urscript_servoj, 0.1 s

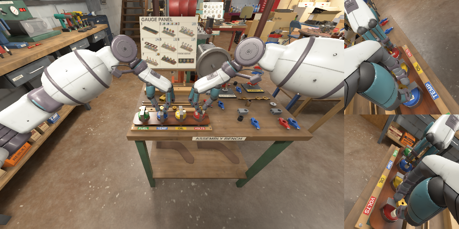R joints 124 55 -85 109 111 -61 -39, 686 -128 99, 3 2 -100, 5 100 2, 8, tips 17 43 152, 34 69 154, 9 75 154. L joints 104 39 -57 103 100 -80 -34, 689 48 99, -4 -1 -100, 5 100 -1, 7, tips 28 -44 153, 34 -72 155, 7 -70 153. Torso joints 276. Base. Head 0 43. Camera 262 0 450, 73 0 -68, 0 -100 0
servoj([2.1567, 0.9576, -1.4750, 1.8951, 1.9349, -1.0696, -0.6763]) # right
rq_move(238) # right
set_thumb([0.017, 0.043, 0.152]) # right
set_index([0.034, 0.069, 0.154]) # right
set_middle([0.009, 0.075, 0.154]) # right
servoj([1.8065, 0.6887, -0.9997, 1.8050, 1.7372, -1.4050, -0.5875]) # left
rq_move(240) # left
set_thumb([0.028, -0.044, 0.153]) # left
set_index([0.034, -0.072, 0.155]) # left
set_middle([0.007, -0.070, 0.153]) # left
set_torso([0.276])
set_base([0.000, 0.000, 0.0000])
set_head([0.0014, 0.7502])

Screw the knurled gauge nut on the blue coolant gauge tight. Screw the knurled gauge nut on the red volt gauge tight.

servoj([2.1744, 0.9738, -1.4943, 1.9231, 1.8866, -1.0273, -0.5715]) # right
rq_move(255) # right
set_thumb([0.027, 0.069, 0.143]) # right
set_index([0.031, 0.058, 0.150]) # right
set_middle([0.008, 0.061, 0.148]) # right
servoj([1.8131, 0.6645, -0.9999, 1.7700, 1.7818, -1.4545, -0.6762]) # left
rq_move(255) # left
set_thumb([0.020, -0.068, 0.144]) # left
set_index([0.031, -0.058, 0.149]) # left
set_middle([0.008, -0.065, 0.150]) # left
